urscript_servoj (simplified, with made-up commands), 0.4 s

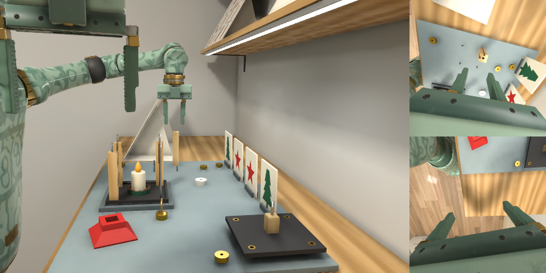R joints 137 65 -88 117 -118 149 -102, 362 -301 292, -1 1 -100, 98 18 -1, 110. L joints 123 60 -103 86 -120 121 -106, 520 397 175, 0 -1 -100, 100 0 0, 43. Torso joints 276. Base. Camera 447 -678 322, 16 97 -18, 99 -16 2
right: servoj([2.3934, 1.1292, -1.5314, 2.0364, -2.0676, 2.6067, -1.7815])
right: rq_move(0)
left: servoj([2.1453, 1.0462, -1.7938, 1.5068, -2.0945, 2.1090, -1.8432])
left: rq_move(155)
set_torso([0.276])
set_base([0.000, 0.000, 0.0000])

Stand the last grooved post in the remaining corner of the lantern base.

left: servoj([2.1084, 1.0673, -1.8105, 1.4373, -2.1015, 2.0565, -1.9091])
set_base([0.000, 0.000, -0.0001])
